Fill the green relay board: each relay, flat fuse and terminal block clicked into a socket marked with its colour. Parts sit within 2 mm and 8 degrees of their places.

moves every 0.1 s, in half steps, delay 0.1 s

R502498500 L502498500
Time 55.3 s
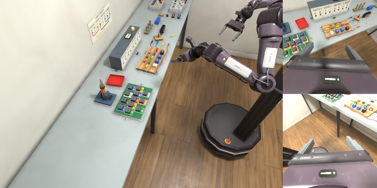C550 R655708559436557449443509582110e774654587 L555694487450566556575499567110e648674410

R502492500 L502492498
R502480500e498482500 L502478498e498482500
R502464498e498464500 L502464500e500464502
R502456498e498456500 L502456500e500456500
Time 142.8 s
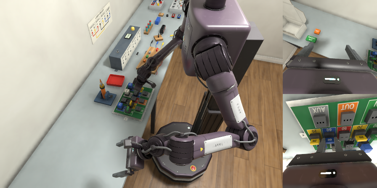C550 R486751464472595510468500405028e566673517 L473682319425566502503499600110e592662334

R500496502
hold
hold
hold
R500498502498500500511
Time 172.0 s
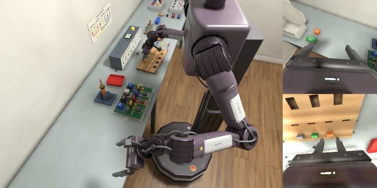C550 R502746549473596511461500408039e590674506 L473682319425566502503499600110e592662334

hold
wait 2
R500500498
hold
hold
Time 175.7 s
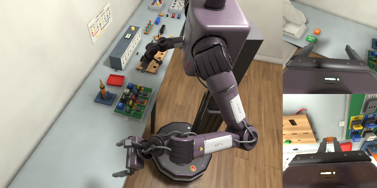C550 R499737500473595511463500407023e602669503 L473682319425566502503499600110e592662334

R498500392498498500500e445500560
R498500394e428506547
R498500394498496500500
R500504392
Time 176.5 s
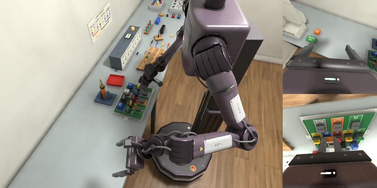C550 R496740453473596511467501406023e570673517 L473682319425566502503499600110e592662334

R503536472
R503528492
R504518500
hold
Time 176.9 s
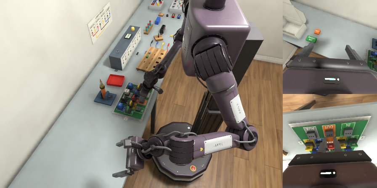C550 R496747447472596510467500406023e565675512 L473682319425566502503499600110e592662334

hold
hold
R500502500
R500506502
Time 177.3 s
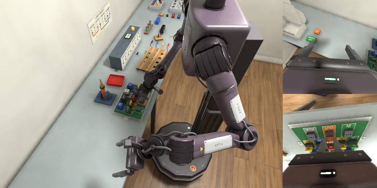C550 R496748447473596510467500406023e565675511 L473682319425566502503499600110e592662334

R500508504
R502510502
R502514502
R502520502
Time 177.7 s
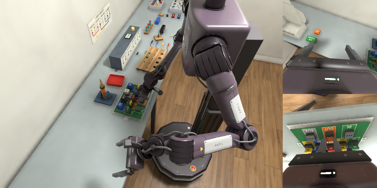C550 R496750447473596510467500406023e565676511 L473682319425566502503499600110e592662334

R502522502
R502528502
R502530502
hold
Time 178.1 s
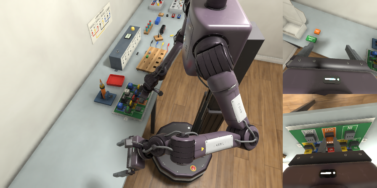C550 R496751447472595510467500406023e564676510 L474681319425566502503499600110e592662334

R502516502
R502506502
R502502502
R502498500
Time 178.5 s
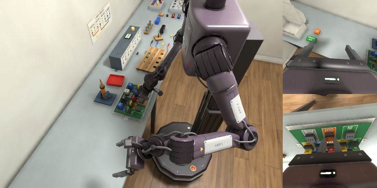C550 R496751447472596510467500406023e565676510 L473682319425566502503499600110e592662334

hold
hold
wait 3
R502496500
hold
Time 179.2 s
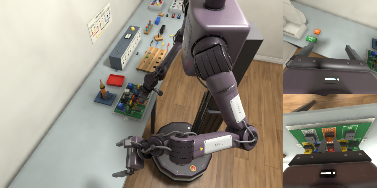C550 R496751447472596510467500406023e565676510 L473682319425566502503499600110e592662334

hold
R502498500500500500511
R502500500
hold
hold
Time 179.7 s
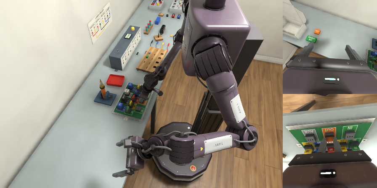C550 R496751447472596510467500406023e564676511 L473682319425566502503499600110e592662334

R502500502
hold
R502498504
R502494502
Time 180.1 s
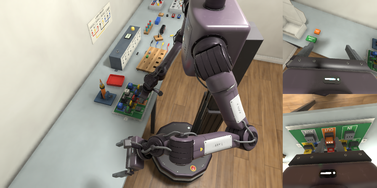C550 R496751447472596510467500406034e565676510 L473682319425566502503499600110e592662334

R502478502
R501460508500500500504
R503446534
R508444562
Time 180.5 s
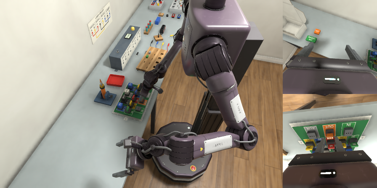C550 R496745448472596510467500406034e565675512 L473682319425566502503499600110e592662334

R510460587
R512480603500502502500
R511492609e592476513
R509496610500502500500e592480491
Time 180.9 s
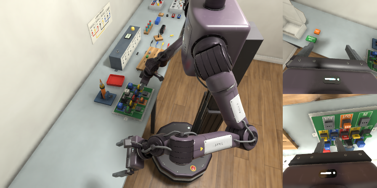C550 R498737468472595510467500406038e580671519 L473682319425566502503499600110e592662334

R509498610500502500500e588484471
R509500612500504502500
R509500614
R509498616502504500500
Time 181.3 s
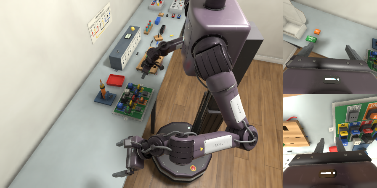C550 R500737492472595510465499406038e599667513 L473682319425566502503499600110e592662334

R511498615
R511500613
R511500611502502500500e486514477
R511498611502504502500e476512496
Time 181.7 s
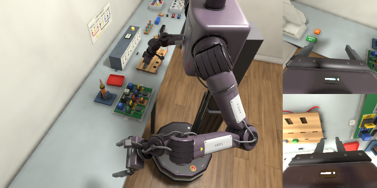C550 R503737517472595511464500407038e604669499 L473682319425566502503499600110e592662334

R511500613e469512509
R511502611500502500500e466510523
R511504611500502500500e465506537
R510508608500504500500e470500545
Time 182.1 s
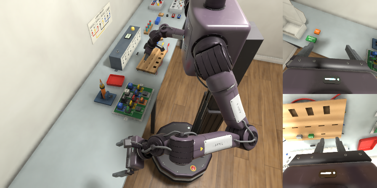C550 R505738542472595511462500408038e598672501 L473682319425566502503499600110e592662334

R509520598
R508532582
R507532548
R504524518
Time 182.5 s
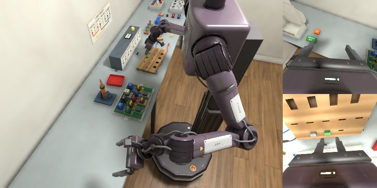C550 R507743562472595512461500408038e592671511 L473681320425566502503499600110e592662334

R502514502
hold
hold
hold
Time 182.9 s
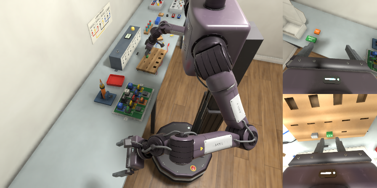C550 R507746562472595512461500408038e591671512 L473682319425566502503499600110e592662334

R500510500500502500500
R500522502
R502530502
R502530500
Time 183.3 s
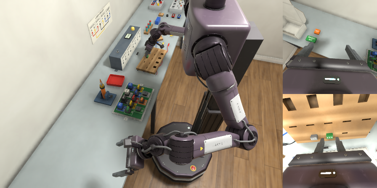C550 R507749563472595512460500408038e591671512 L473682319425566502503499600110e592662334

R502522498
R502514500
R502506500
hold
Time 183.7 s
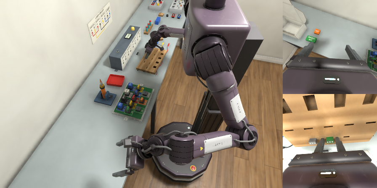C550 R507754563472595512460500408038e590671512 L473681319425566502503499600110e592662334

hold
R502500500500500500474
hold
hold
hold
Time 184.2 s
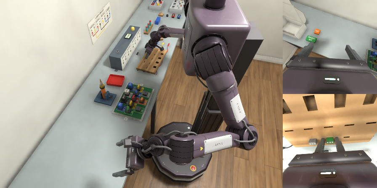C550 R507754563472595512460500408028e590671512 L473682319425566502503499600110e592662334

hold
hold
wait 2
R502480500
R502460496
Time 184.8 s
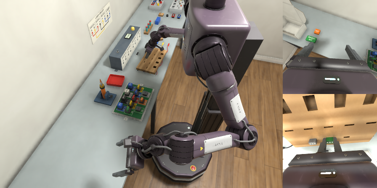C550 R507754562472595512460500408023e590671512 L473682319425566502503499600110e592662334

R499444474
R495434450
R493446426
R491466408500498500500
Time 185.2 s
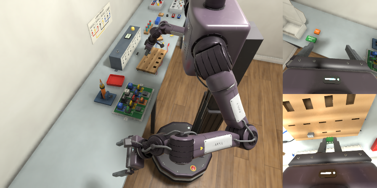C550 R506741555472595513460500408023e593672509 L473681320425566502503500600110e592662334

R488482399
R490492398500498500500
R490498398
R490500398498498500500
